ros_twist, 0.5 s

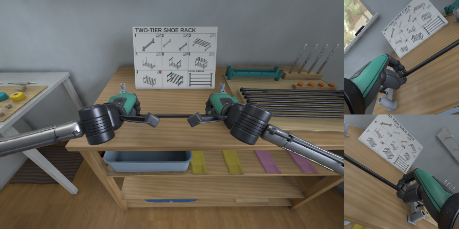R 571 -134 75, 42 0 -91, 91 0 42, 7, tips 15 36 124, 25 57 125, 7 58 124, -10 43 56, -22 42 51. L 570 128 76, 42 0 -91, -91 0 -42, 7, tips 15 -35 124, 23 -56 125, 6 -57 125, -10 -43 56, -22 -41 51. Base. Head 0 27. Camera 198 0 402, 75 0 -66, 0 -100 0

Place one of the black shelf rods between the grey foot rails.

right_twist: {linear: {x: 0.001, y: 0.000, z: -0.020}, angular: {x: 0.00, y: -0.01, z: 0.00}}
right_gripper: {position: 0.000}
right_thumb: {thumb_x: 0.000, thumb_y: 0.000, thumb_z: 0.000}
right_index: {index_x: 0.000, index_y: 0.000, index_z: 0.000}
right_middle: {middle_x: 0.000, middle_y: 0.000, middle_z: 0.000}
right_ring: {ring_x: 0.000, ring_y: 0.000, ring_z: 0.000}
right_little: {little_x: 0.000, little_y: 0.000, little_z: 0.000}
left_twist: {linear: {x: 0.001, y: -0.001, z: -0.021}, angular: {x: 0.00, y: -0.01, z: 0.00}}
left_gripper: {position: 0.000}
left_thumb: {thumb_x: 0.000, thumb_y: 0.000, thumb_z: 0.000}
left_index: {index_x: 0.000, index_y: 0.000, index_z: 0.000}
left_middle: {middle_x: 0.000, middle_y: 0.000, middle_z: 0.000}
left_ring: {ring_x: 0.000, ring_y: 0.000, ring_z: 0.000}
left_little: {little_x: 0.000, little_y: 0.000, little_z: 0.000}
cmd_vel: {linear: {x: 0.000, y: 0.000}, angular: {z: 0.000}}
head: {pan: 0.00, tilt: 0.00}
